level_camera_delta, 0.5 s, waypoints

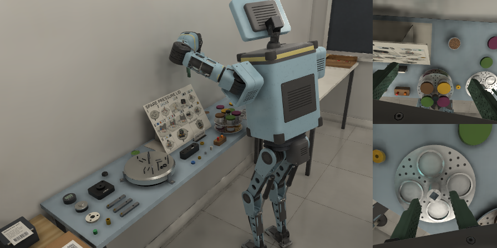R 364 813 1970, -8 100 -2, -17 0 99, 46. L 23 558 1902, 0 100 0, 76 0 66, 110. Base. Camera 895, -3 43 90, 100 7 0

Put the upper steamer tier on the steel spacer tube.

R500544498 L500500500 B500500500
